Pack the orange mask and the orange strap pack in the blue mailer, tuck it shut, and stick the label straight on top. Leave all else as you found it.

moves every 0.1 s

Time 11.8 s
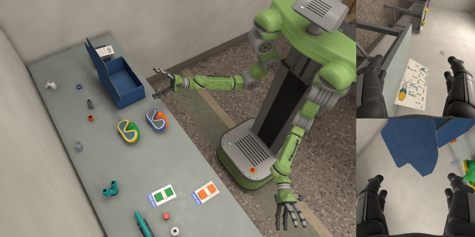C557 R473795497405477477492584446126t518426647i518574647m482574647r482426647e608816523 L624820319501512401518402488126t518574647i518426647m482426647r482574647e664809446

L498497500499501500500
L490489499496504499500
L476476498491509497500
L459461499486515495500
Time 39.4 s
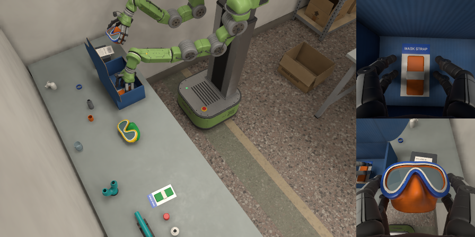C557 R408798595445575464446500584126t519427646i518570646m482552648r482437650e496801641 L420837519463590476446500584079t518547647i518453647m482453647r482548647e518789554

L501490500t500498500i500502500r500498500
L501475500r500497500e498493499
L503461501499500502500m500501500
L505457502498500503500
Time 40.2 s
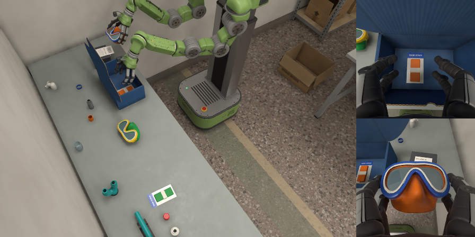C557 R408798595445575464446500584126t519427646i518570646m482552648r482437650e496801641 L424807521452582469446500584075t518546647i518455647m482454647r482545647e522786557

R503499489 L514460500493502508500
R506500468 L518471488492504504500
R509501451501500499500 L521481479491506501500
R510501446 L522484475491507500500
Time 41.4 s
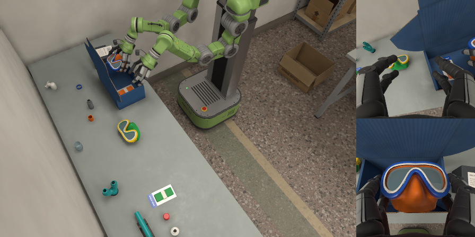C557 R416800538448579467446500584126t519427646i518570646m482552648r482437650e492789612 L448782495435564458470529591075t518546647i518455647m482455647r482545647e539792550

R507505459501500499500 L516485483489507500500
R502515478501500498500 L507488492487507498500
R496523494501500497500 L500491500485508496500
R494526500501500497500 L496492504485508496500
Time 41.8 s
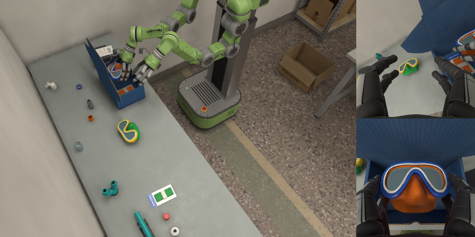C557 R417807528451581469446500584126t519427646i518570646m482552648r482437650e491785605 L450777492432558454481546587075t518545647i518455647m482455647r482545647e541794548

R494525500502500497500 L496492504485508496500
R496524498502500497500 L498493502485508496500
R496524498502500497500 L499493501485508496500
R497525498501500497500 L498492502485508497500
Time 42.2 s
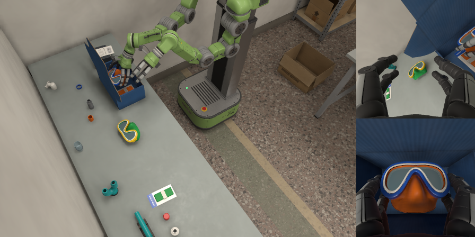C557 R415818527454584472446499584126t519427646i518570646m482552648r482437650e489786604 L449774492430551451494564576075t518545647i518455647m482455647r482545647e541796549

R497524499501500498500 L497491502485508497500
R498523500501499498500 L497492502485508496500
R499521500 L498492502485508496500
R500520501 L498492502485508497500
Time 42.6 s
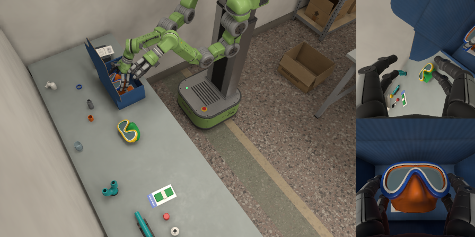C557 R414828527457586472446500584126t519427646i518570646m482552648r482437650e488788604 L447771492426544449506579561075t518545647i518455647m482455647r482545647e541798550

R501519501 L498492502484508497500
R501515501 L498492502485508496500
R501512501 L498493502485508496500
R501509501 L498492501485508496500
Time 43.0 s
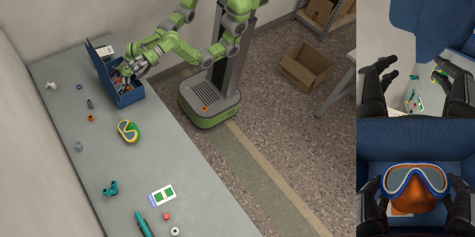C557 R414834527457586472446500584126t519427646i518570646m482552648r482437650e488792604 L446768493422536449517591538075t518545647i518455647m482455647r482545647e542801550

R501506501 L499494501488506497500
L500496501494503499500
R500503501
hold
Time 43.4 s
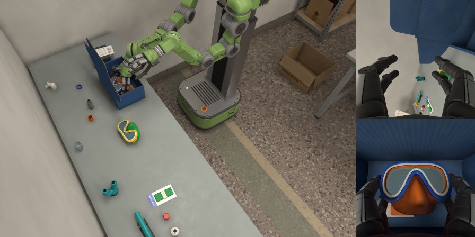C557 R414834527457585471445501584126t519428646i518571646m482552648r482437650e488792605 L446767493421534449519593533075t518545647i518455647m482455647r482545647e542801550

hold
hold
R500499501500500500500
hold
hold
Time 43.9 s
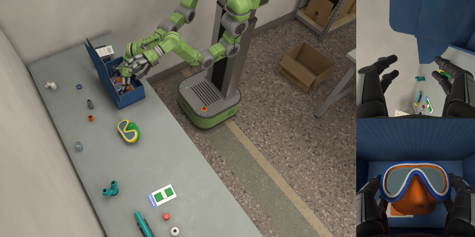C557 R413834527457585471445501584126t519428646i518571646m482552648r482437650e488792605 L446767493421534449519593533075t518545647i518455647m482455647r482545647e542801550

hold
hold
R501499501500500500500
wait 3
Rt500500501i500499501m500491501r500510502
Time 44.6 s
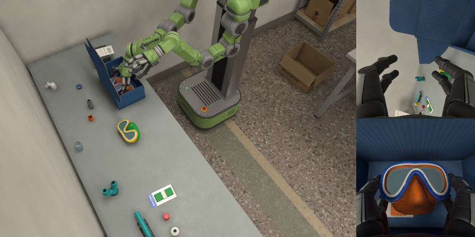C557 R414834527457586471445501584126t519427646i518571646m482552648r482437650e488792605 L446767493421534449519593533075t518545647i518455647m482455647r482545647e542801550

Ri500499500m500497500r500503501
Rt500500499i500501500m500501500r500499500
Rt500499499i500501500m500501500r500499500
Rt500498500i500502500m500501500r500498500
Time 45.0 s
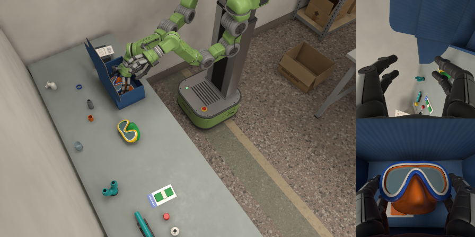C557 R414834527457586471445501584126t519426645i518573646m482555648r482435650e488792605 L446767493421534449519593533075t518545647i518455647m482455647r482545647e542801550

Rt500497500i500502500m500502500r500498499
Rt500496500i500505499m500508500r500493497
Rt500494497i500509496m500523497r500483491
Rt500490494i500512493m500528492r500478488
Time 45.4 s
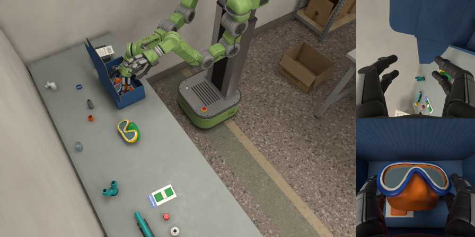C557 R414834527457586471445501584126t519420644i518580643m482571647r482423644e488792605 L446767493421534449519593533075t518545647i518455647m482455647r482545647e542801550

Rt500487490i500515490m500525488r500477486
Ri500510493m500515490r500485491
Rt500495496i500505497r500494496
Rt500499499i500501499r500500499
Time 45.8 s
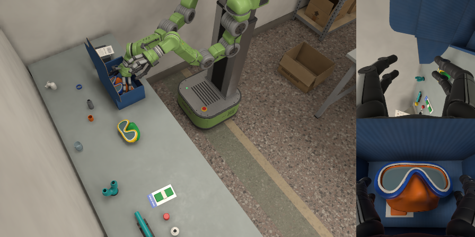C557 R414834527457586471445501584126t519408635i518591636m482590636r482406634e488792605 L446767493421534449519593533075t518545647i518455647m482455647r482545647e542801550

Rr500503501
R500496501
R501482501501501501500
R502465502t500501500r500501501
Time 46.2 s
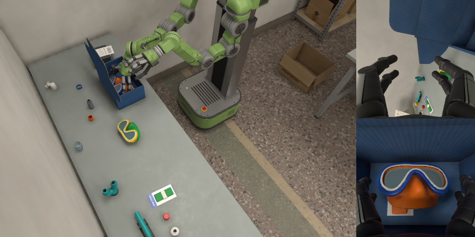C557 R414830527456585472446500584126t519408635i518591635m482591636r482408635e488791605 L445767493421534449519593533075t518545647i518455647m482455647r482545647e542801550

R506452504498500504500
R510449507495500507500
R513447509493500510500
R513448509493500511500
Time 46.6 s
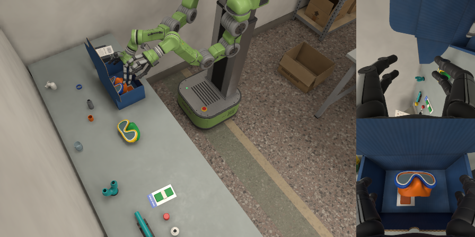C557 R417808529447578466446500584126t519409635i518591635m482591636r482409636e492789607 L446767493421534449519593533075t518545647i518455647m482455647r482545647e542801550

R509467507495500508500
R503487503
hold
hold
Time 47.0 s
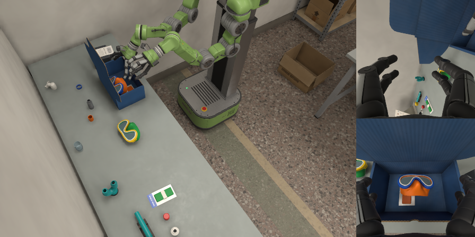C557 R418803530444574463446500584126t519409635i518591635m482591636r482409636e495790609 L445767493421534449519592533075t518545647i518455647m482455647r482545647e542801550

R501500501
hold
R502499502
R501499502
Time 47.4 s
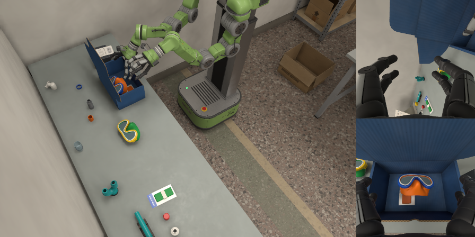C557 R419803530444574464446500584126t519409635i518591635m482591636r482409636e495790609 L446767493421534449519593533075t518545647i518455647m482455647r482545647e542801550

hold
hold
R501499508498499503500t500504503i500494504m500495504r500506504 L491497506498501500500
R502499515496498506500t500509507i500489508m500489508r500512508 L483494510497502500500
R503500518494497507500t500510507i500488508m500488508r500512508 L478492513496502499500
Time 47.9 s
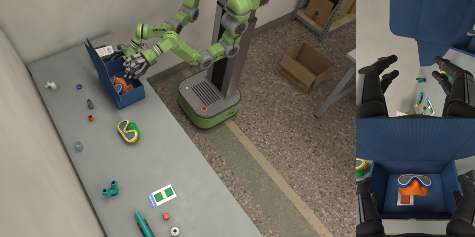C557 R419803533441571461445500583126t519414638i518586639m482586639r482414639e497794612 L442766494420533449520593531075t518545647i518455647m482455647r482545647e540800551

R503500518494496507500t500510506i500488507m500487507r500511507 L478490514496501499500
R503500518494496508500t500509506i500488505m500488505r500511505 L478492514496501499500
R502499518494497508500t500507504i500489503m500489503r500512503 L478493513496502500500
R502500517494497507500t500507502i500490501m500490501r500511501 L478492513496502500500
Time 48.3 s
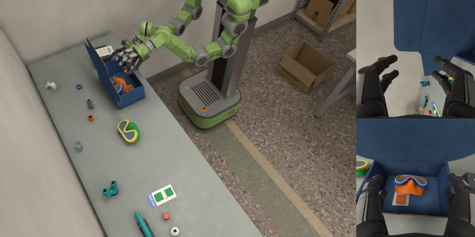C557 R420802540437561452440501580126t519425646i518571646m482571646r482429647e502803622 L433763500420532449521594525075t518545647i518455647m482455647r482545647e534797552

R503499517494497507500t500507500i500489500m500488500r500512500 L478492512496502500500
R503500517494497508500t500507500i500488500m500488500r500511500 L478492513496502500500
R503500517494497508500t500508500i500488500m500488500r500511500 L479493513496501499500
R502500517494497507500t500509500i500488500m500488500r500511500 L479492512496501500500
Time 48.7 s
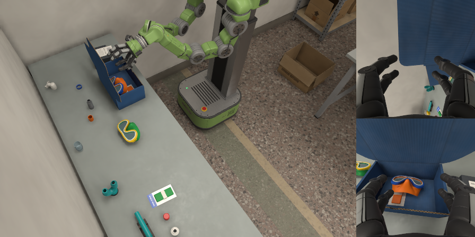C557 R421802546433549444437501577105t519435647i518557647m482556647r482444647e507810631 L423760505419530449523595519075t518545647i518455647m482455647r482545647e528794554

R502500517494497507500t500509500i500488500m500488500r500511500 L478493510496502500500
R502502516494496508500t500509500i500488500m500488500r500511500 L477496504497502500500
R502505515495497508500t500509500i500488500m500488500r500511500 L476498498498501500500
R501513511496498505500t500509500i500488500m500488500r500512500 L477500492499500500500
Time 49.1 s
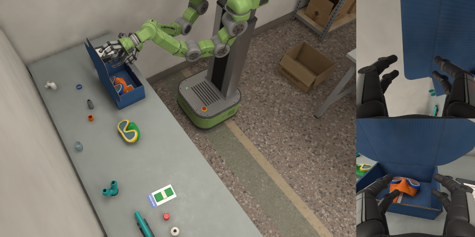C557 R421802553431537438433500574078t519448647i518542647m482541647r482457647e513816639 L413758507418528450523596515075t518545647i518455647m482455647r482545647e522789555

R500521506498499503500t500510500i500495500m500495500r500510500 L480502489
R500519502t500510500i500495500m500495500r500505500 L489506491
R500513500t500510500r500503500 L497509496
R501509500i500499500m500499500 L501511500
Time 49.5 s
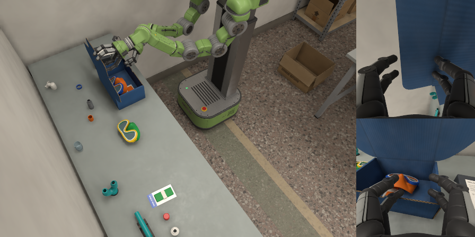C557 R421810554431534436432500573058t519460647i518535647m482534647r482466647e516819643 L407761503418528449524596515075t518545647i518455647m482455647r482545647e519787553

R501508500t500503499i500493499m500493499r500507499 L502511501499500502500
R501509501t500506499i500487498m500487498r500512498 L504510503496500507500
Rt500510498i500483496m500483496r500516496 L507509505492500512500
Rt500502500i500504501m500505501r500497500 L509508506490500516500
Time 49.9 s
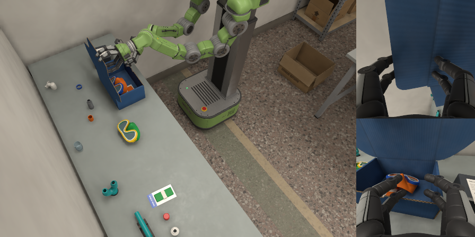C557 R421810554431533436432500574038t519468646i518523645m482523645r482474645e516819643 L409764504416518448515598510076t518545647i518454647m482454647r482544647e523795555

R500507501501500500500i500510502 L510509506489500517500
Rt500497501r500490502 L509510505489500517500r500501500
Rm500507501r500491502 L509512505489500517500i500504500m500504500
Rm500508500r500491501 L508513504489500517500m500505499r500502500
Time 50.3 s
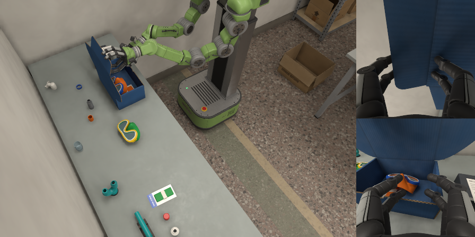C557 R421810554431533436432501574049t519467646i518532646m482527646r482470646e516819643 L413766507416490447491600495078t518545647i518452647m482452647r482543646e531808558

Rm500509500r500491501 L507515504489500516500i500506499r500504500
Rm500511500 L510520506492500511500t500497500i500506500m500506500r500494500
Rm500512501r500492501 L513526509496501506500t500493499i500513500m500513500r500486499
Rm500512501 L513532508t500491499i500518500m500518500r500483498
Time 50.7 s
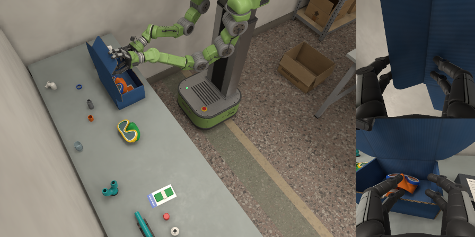C557 R421810554431533436432501574049t519467646i518533647m482529646r482467647e516819643 L418771510418471450475596485076t518541647i518450646m482450646r482538646e537818559

Rm500512501 L511534506500500500500t500504500i500506500m500506500r500507500
Rm500512500r500494500 L508532505502499497500i500501500m500501500r500513501
Rm500513500 L506531504504499494500i500498500m500498500
L505527502507499489500t500502500i500501500m500501500
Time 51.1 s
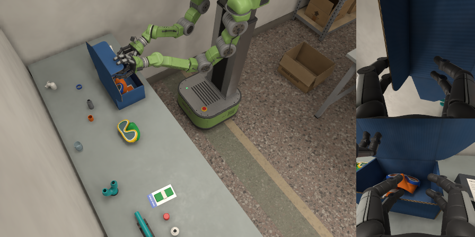C557 R421810554431533436432501574049t519467646i518533647m482530646r482466647e516819643 L421783512418475449479597487076t518545647i518453646m482453646r482543646e543824562

Rm500513501r500495500 L504523502509500485500
Rm500514501 L503518502510500483500i500504500m500504500
L503517502511500483500i500505500m500505500
Rr500496500 L504515503511500483500i500506500m500506501
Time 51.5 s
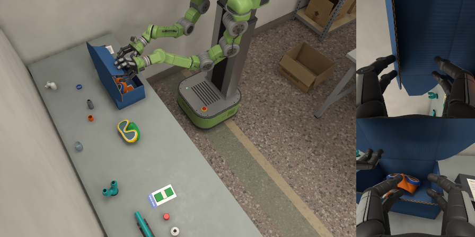C557 R421810554431533436432501574049t519467646i518533647m482532647r482466647e516819643 L423791513415500447500600500077t518545647i518452646m482452646r482545646e545820563

Rm500513500r500497500 L507513505510500485500
L515508511506500490500i500507500m500507500
Rm500513499 L522504515m500507500
L517500512i500505501m500506500
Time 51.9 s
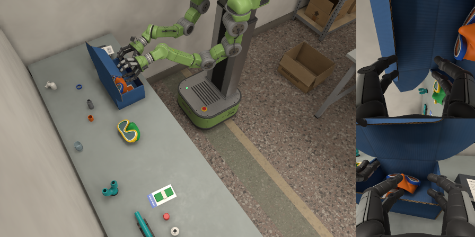C557 R421810554431533436432500574049t519467646i518533647m482534647r482466647e516819643 L429796516416517448515599509073t518545647i518457646m482456647r482545646e548819564

Li500501500m500501500
Rr500497500 Li500498500m500497500
Rm500508500r500498500 Li500497500
Li500497500
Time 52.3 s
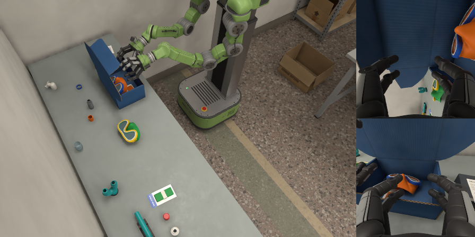C557 R421810554431533436432500574049t519467646i518533647m482536646r482466647e516819643 L430796517416517448515599509073t518545647i518457647m482456647r482545646e550820565

Rm500507500 L501499501
R500505502 L504499499t500497500i500503500m500503500r500497500
R499495502m500506501 L520499490502500500500t500492500i500509500m500509500r500491500
R498483503501499499500r500498500 L535498479505500500500t500496500i500503500m500502500r500497500
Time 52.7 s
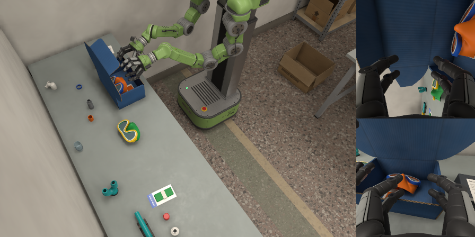C557 R421810554431534436432500574049t519467646i518533647m482537647r482466647e516819643 L433796516416518448515598510067t518542647i518459647m482459647r482541646e552820564

R495475507502499499500m500503500 L533496474511500499500t500493499i500510499m500510499r500490499
R491474513503498498500m500495500r500501500 L521493475516499499500t500498500i500502500m500502500r500498500
R486482518504498496500m500493499r500502500 L509493478519499498500t500495500i500505500m500505500r500495500
R481487521504497495500 L503494480520499498500t500495499i500507499m500507499r500493499
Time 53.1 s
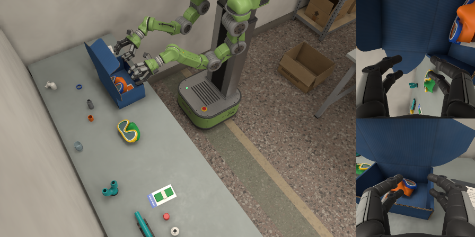C557 R416801560434540436430500572049t519467646i518533647m482536647r482466647e509814641 L443794505417531453517593533054t518535647i518465646m482465647r482535646e553816559

R479489522505497495500m500496500 L500493481520499498500t500486497i500520496m500520496r500480496
R479489521505496495500m500498500e476490495 L500493482520499498500t500499500i500502500m500502500r500498500
R478488518505495496500e472487495 L500492482520499498500i500494501m500494501r500506501e490488488
R477489515505493496500 L500493483520499498500i500490502r500510502
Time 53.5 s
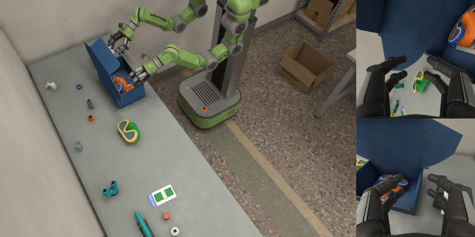C557 R409797567440547435426500568049t519467646i518533647m482533647r482466647e502810640 L442792498419544462518582555043t518531646i518472646m482472646r482528646e548810553

R477489512505492497500 L499494482520499498500r500505501
R477489510505491497500 L499493482520499498500
R478490507504491498500 L500494482520499498500
R479490505504491498500 L500493482519499499500
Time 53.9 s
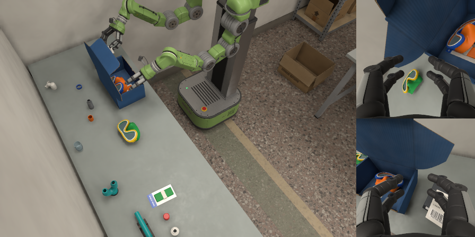C557 R399793571451554432418499558049t519467646i518533647m482533647r482466647e489802638 L442790491421555475519562576050t518533646i518467646m482467646r482533646e542800544

R480491504503490498500 L501494481519499499500
R480490503503490498500 L501494481520499498500
R480492503503490498500 L500494481520499498500
R480490502503491499500 L500494482520499498500
